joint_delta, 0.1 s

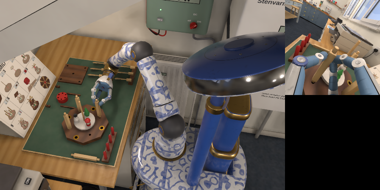R joints 53 49 10 94 49 104 -56, 433 -111 945, 9 99 -9, 100 -10 -2, 10, tips 0 -20 147, 6 7 143, -7 6 144. Torso joints 448. Base. Camera 52 721 2062, 12 -63 -77, -98 -19 0

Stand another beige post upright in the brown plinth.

R499502501499499496493490t500514494i493491494m508491494 B500500500
